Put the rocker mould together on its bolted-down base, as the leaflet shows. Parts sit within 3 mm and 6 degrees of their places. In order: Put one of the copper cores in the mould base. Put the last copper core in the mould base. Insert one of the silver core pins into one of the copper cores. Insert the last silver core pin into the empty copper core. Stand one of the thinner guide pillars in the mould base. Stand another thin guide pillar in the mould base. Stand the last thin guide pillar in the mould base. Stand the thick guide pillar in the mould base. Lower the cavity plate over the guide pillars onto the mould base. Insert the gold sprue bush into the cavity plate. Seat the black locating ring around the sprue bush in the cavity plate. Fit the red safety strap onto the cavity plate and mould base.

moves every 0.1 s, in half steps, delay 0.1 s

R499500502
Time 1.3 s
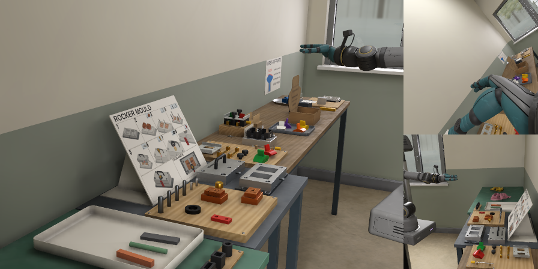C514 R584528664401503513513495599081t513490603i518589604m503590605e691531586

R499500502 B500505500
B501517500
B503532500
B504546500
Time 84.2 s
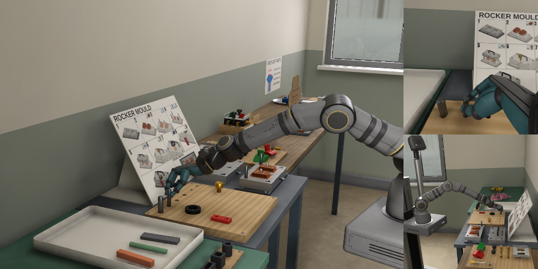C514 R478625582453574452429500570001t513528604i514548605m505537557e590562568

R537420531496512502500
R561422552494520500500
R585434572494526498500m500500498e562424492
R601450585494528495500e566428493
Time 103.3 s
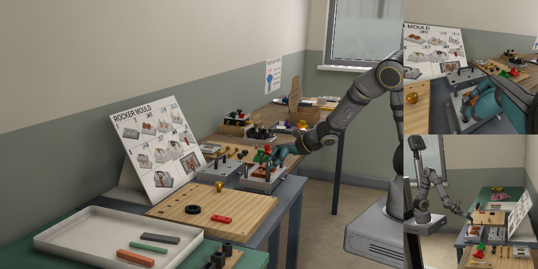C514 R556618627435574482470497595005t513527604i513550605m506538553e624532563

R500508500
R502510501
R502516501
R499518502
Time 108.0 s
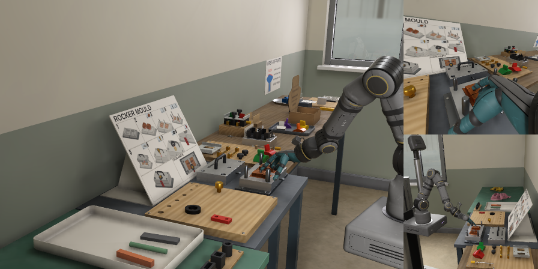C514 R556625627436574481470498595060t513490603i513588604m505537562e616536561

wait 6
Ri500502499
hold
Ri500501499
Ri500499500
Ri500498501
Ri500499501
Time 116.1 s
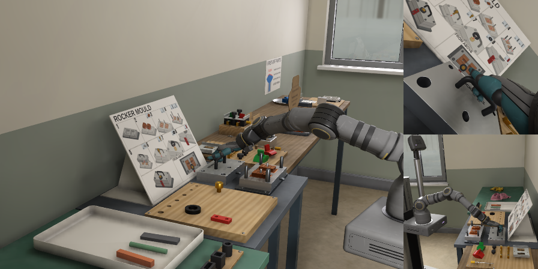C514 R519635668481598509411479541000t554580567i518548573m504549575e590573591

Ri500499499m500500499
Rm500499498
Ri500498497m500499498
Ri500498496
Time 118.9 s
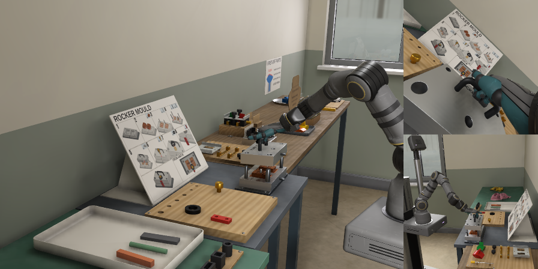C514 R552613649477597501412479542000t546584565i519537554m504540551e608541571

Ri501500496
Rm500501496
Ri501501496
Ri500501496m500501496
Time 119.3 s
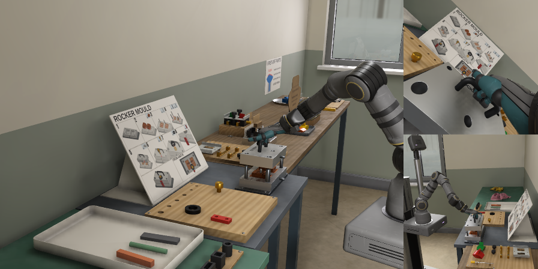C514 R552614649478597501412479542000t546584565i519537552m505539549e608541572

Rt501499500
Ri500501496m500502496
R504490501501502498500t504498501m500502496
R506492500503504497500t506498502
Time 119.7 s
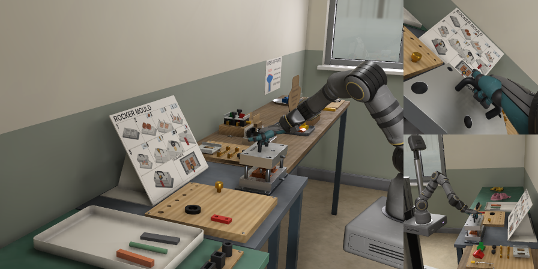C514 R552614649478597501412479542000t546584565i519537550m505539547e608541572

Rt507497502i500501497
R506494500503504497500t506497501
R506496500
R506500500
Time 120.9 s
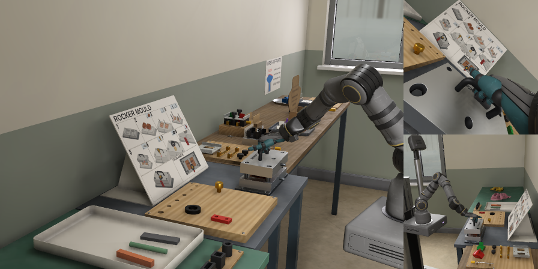C514 R553622649479598503412480544000t553581566i519537549m505538546e605543572

R503518500
R503510500
hold
hold
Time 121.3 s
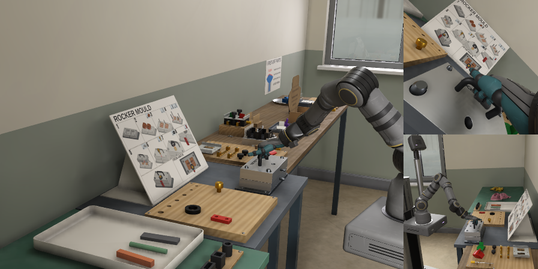C514 R553626649479598503413480544000t553581566i519537549m505538546e603545573

hold
hold
R503500500t501499501i500501497m500502497
R503500500501500498500i500500507m500498507
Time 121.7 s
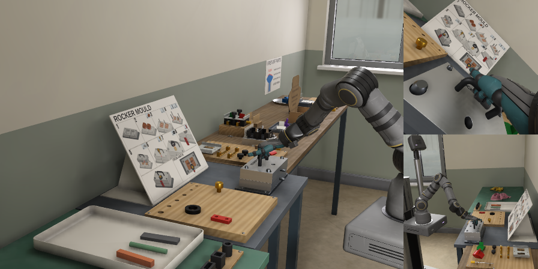C514 R553626649479598503412480544000t553581566i519537549m505538546e603545574

Ri500508526m500504529
Ri500526537m500528546
Ri502532532m499533540
Rt501499501i502530517m499529522
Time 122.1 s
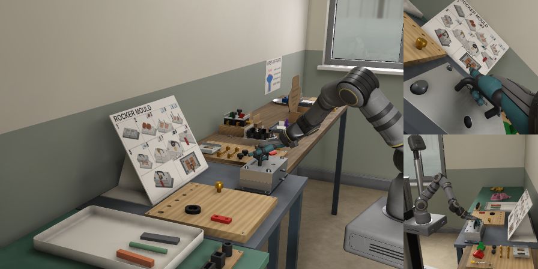C514 R553626649480598503412480544000t553581566i519547579m504546581e603545574

Ri500514505m500515506
Rm500514504
Rm500514504
Rm501513504
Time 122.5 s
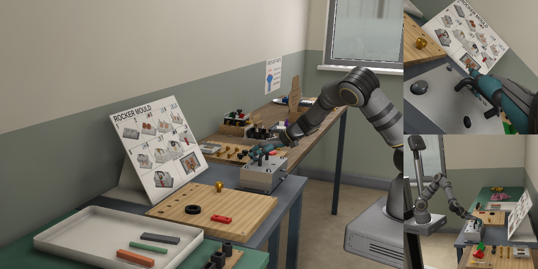C514 R553625649479598504412480544000t554580567i520568589m504569591e603545573

R500506500
R504504498
R508502496m500502502
R510498495m500500502
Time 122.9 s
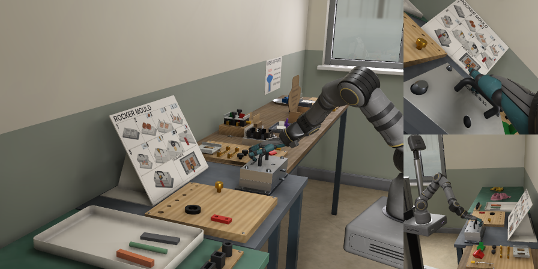C514 R553625649479598504413480544000t554580567i520568589m504577593e604545573

R511492496m500498502
R508480499m500495501
R506466502m500494500
R507450501m500495498
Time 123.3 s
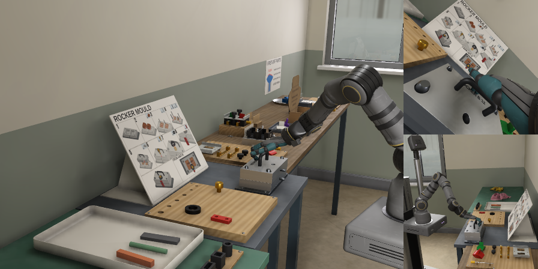C514 R555623648480598504412480544000t554580567i520568589m504576595e605543573

R510438501m500496498
R511438499e531476485
R511448499
R508468499
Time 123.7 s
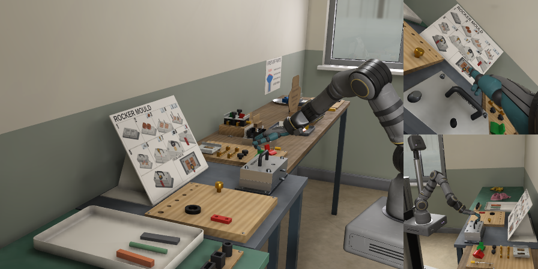C514 R556614648480598504412480544000t554580567i520568589m504571593e610539571

R504484501
hold
hold
hold
hold
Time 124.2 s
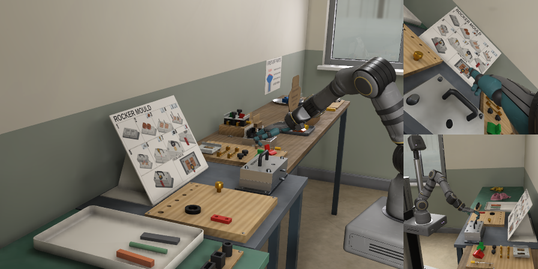C514 R557611648480598503412480544000t554580567i520568589m504571593e612538570

Rt506493505i499502505m500496499
Rt510471519i497508513m499484494
Rt497444533i495516515m500473484
Rt467425533i495518510m501471474
Rt455434521i496511503m502481476
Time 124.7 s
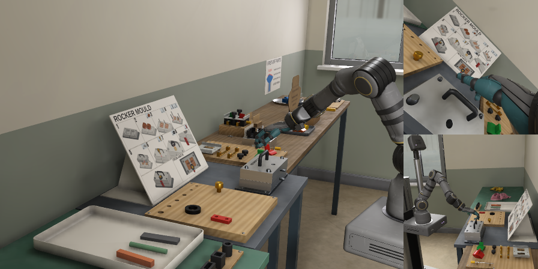C514 R557611648480598503412480544007t562546590i516581603m503551584e612538570

Rt461460508i498505500
Rt479478498
Rt490490497m500499497
Rt493494498i499501499m500499498
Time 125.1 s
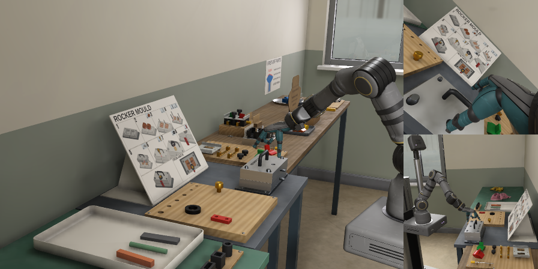C514 R557611648480598503412480544057t518493605i514588604m505538564e612538570

R497500497t495506500i499496501
R483502489496498499500t497513501i499490501
R467504474491498498500t499516501i500488501
R446506459484500494500t500513500
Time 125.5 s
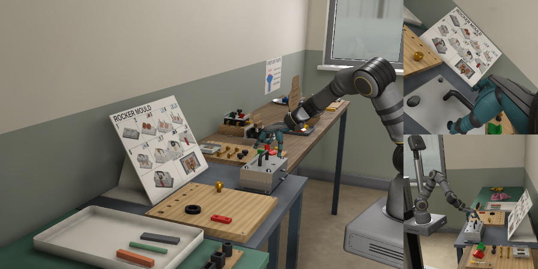C514 R555611647480598502412481544047t513499605i513581606m505537562e612538570

R427510444478504492500t500511500i500491499
R412512434475508492500t500506500i500491500e462528471
R405514427475512492500t500506500i500491500e459532465
R400514423478514495500i500495500e460536461
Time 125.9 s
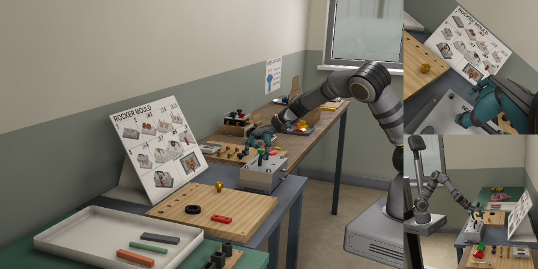C514 R544613637484598491413490548030t513510605i513569606m505537562e608540567

R400516420481514497500i500497500e464536462
R400516420484516500500t500499500i500497500e467536462
R406518423485516503500t501506499i501491498m500500499e469536463
R418524430487514502500t500501500i500500499m499500500
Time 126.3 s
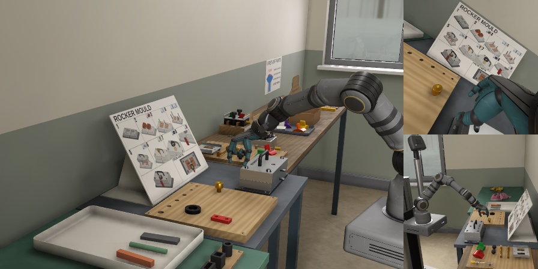C514 R527616624485597482417497555025t513513605i513564606m505537562e602546561

R433530443490510502500i500502500m500500501
R456532463494506500500m500500501
R474530478
R491520492
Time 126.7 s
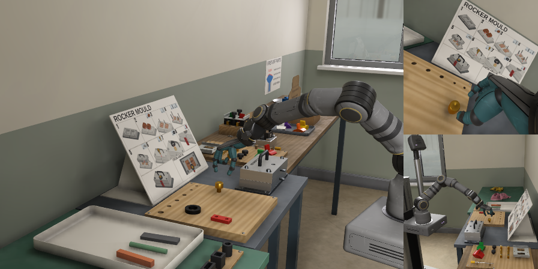C514 R517620615483596478420500560023t513514604i513564605m505537563e597552556

hold
hold
R502500501
hold
hold
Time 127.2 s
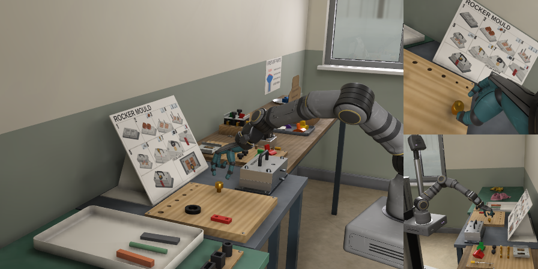C514 R516622614483596478420500560024t513514605i513564605m505537563e596553556

R498506499
R497518497
R495526496
R495528496
R497526495
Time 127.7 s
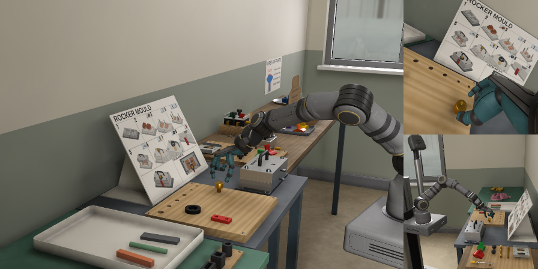C514 R515625613483596478420500560024t513514605i513564605m505537563e596554556

R498524496
R500518497
hold
R500504500
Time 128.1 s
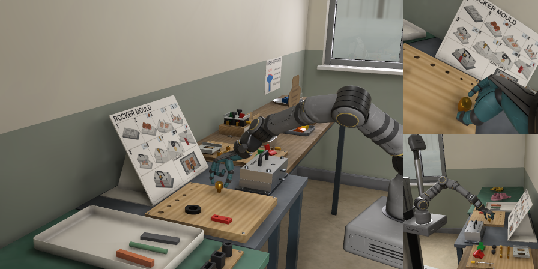C514 R515629613483596478420500560024t513514605i513564605m505537563e595555556

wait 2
Rt500502500i500499500
Rt500506500i500495500
hold
Rt500505500i500495500
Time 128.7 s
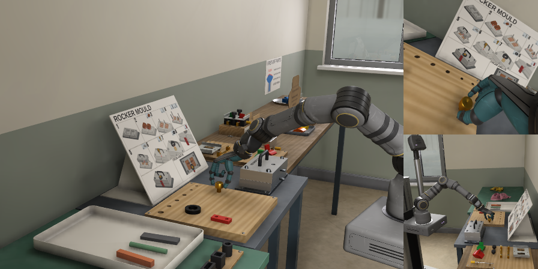C514 R515629612483596478420500560020t513517605i513562605m505537563e595555556

Rt500504500i500495500
Rt500504500i500495500
Rt500504500i500495500
Rt500501500i500499500
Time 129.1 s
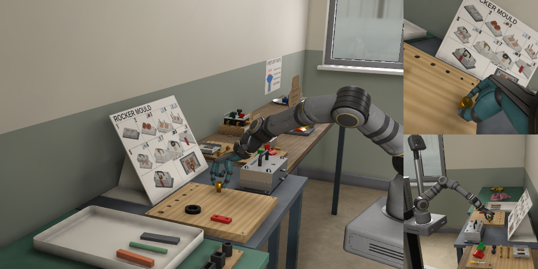C514 R515629612483596478420500560013t513521605i513557606m505537563e595555556

Rt500507498i500493498m500500499
Rt501513496i502487496m500500497
Rt501517495i502484495
R502486501t501516495m500500497
R502468501i502484495m500500497
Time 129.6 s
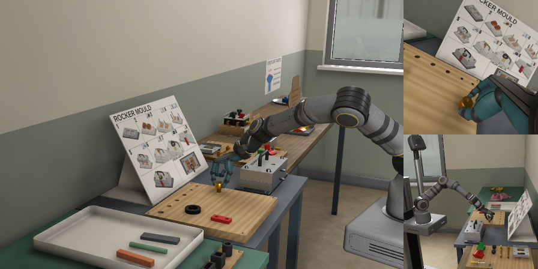C514 R515629612483596478420500560011t513523604i513556605m505537561e595555556

R502450501497500503500e512488492
R503438503495502506500m500500497
R506434505491508514500
R509436508486512522500
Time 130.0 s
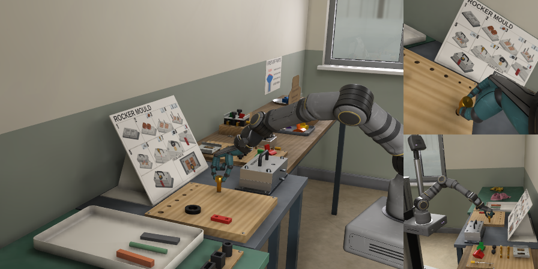C514 R515623612482596477420500560010t513523604i513556605m505537558e596553556

R515438510483518530500m500500498
R521440515480522533500
R530440520480526533500
R541440526481530531500m500500498
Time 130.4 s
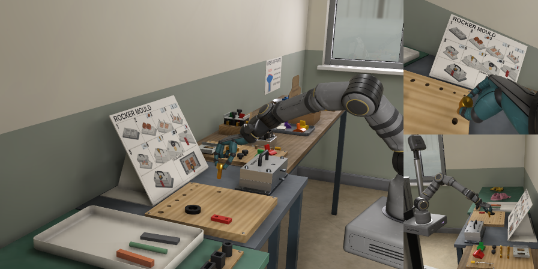C514 R516613613467590472426494567010t513523604i513556605m505537555e602547557

R554444535485536527500e561452502
R566448543489540522500
R578460550494542513500
R584470555499544504500
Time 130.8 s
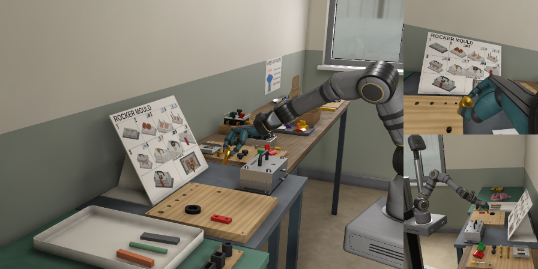C514 R523603618447580472442489581010t513523604i513556605m505537553e612538558

R589482559501544496500
R589490559505544488500e552480494
R586496560507542482500e509504458
R583496557508542478500e465534421
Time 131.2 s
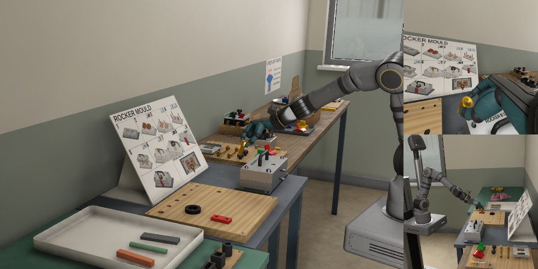C514 R537599628442580486463489592010t512523604i513556605m505537553e624532559

R580496557506540474500e431560405
R578496556503540471500
R574504555499536467500
R568518553494534466500
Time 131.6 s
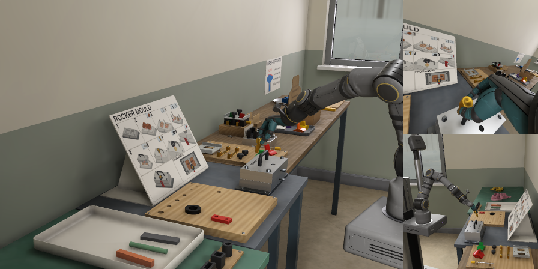C514 R550599637451587501483490598010t512523604i513556605m505537553e617539547

R553534542490528468500
R539546531486522473500
R523548519488512480500
R511546509
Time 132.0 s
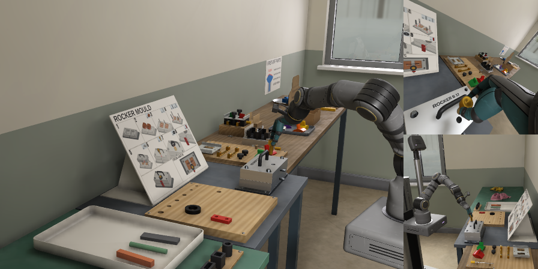C514 R560604645467594504499495600010t512523604i513556605m505537553e605549544

R505532504
R502518501
hold
hold
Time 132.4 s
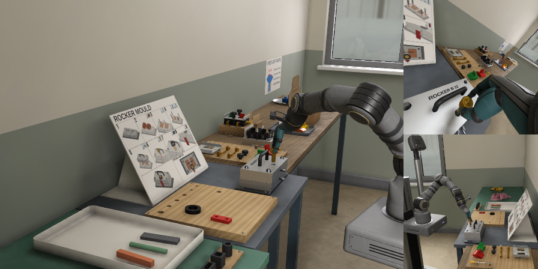C514 R562610646472596501501499600010t512523604i513556605m505537553e602551546

hold
R500500503
R500504503
R500508503
R500510503
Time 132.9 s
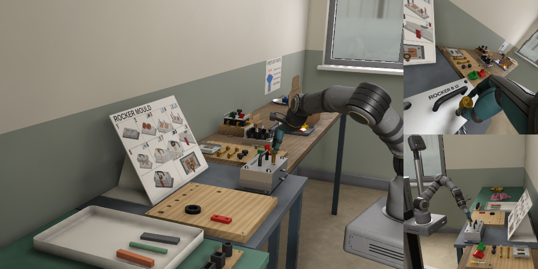C514 R562611646472596502501499600010t512523604i513556605m505537553e602551546

R500512503
R502514501
R502522501
R502528501
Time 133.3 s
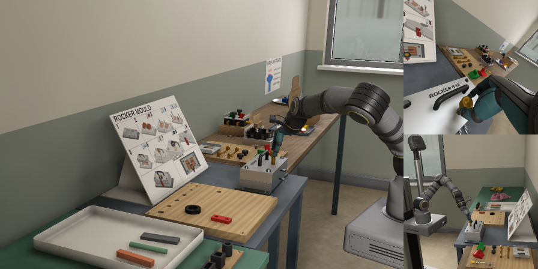C514 R562613646472596502501499600010t512523604i513556605m505537553e601551547

R502534501
R502534501
R502528501
R500518503
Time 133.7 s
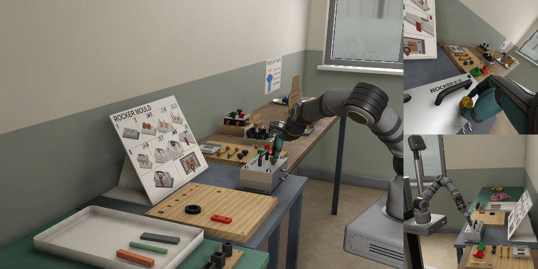C514 R562618646472596502501499600010t512523604i513556605m505537553e601551548

hold
hold
hold
hold
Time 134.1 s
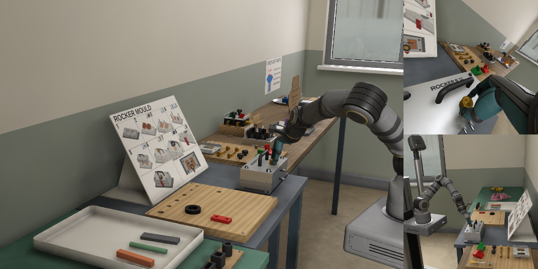C514 R562620646472596502501499600010t512523604i513556605m505537553e601551549

R502500501t501508498i501492498
Rt501500500i500499500
Rt500499500i500501500
Rt500499500i500502500
Rt499498500i500502500
Rt500498500i500503500
